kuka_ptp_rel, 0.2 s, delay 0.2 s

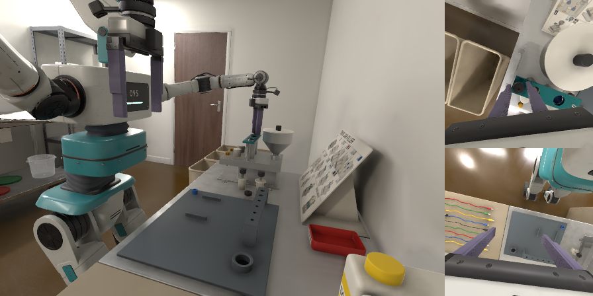R joints 144 55 -105 112 129 -107 58, 331 -252 347, 0 0 -100, 0 100 0, 128. L joints 112 53 -105 64 -79 97 35, 537 443 210, 0 0 -100, 42 -91 0, 40. Torso joints 352. Base. Camera 618 -711 394, -21 95 -24, 97 22 6

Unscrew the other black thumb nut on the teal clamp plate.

R: PTP_REL {A1 0.00, A2 -0.06, A3 0.01, A4 -0.05, A5 0.02, A6 -0.01, A7 0.00}
L: PTP_REL {A1 -1.05, A2 0.18, A3 1.81, A4 0.01, A5 -1.05, A6 0.56, A7 -25.01}
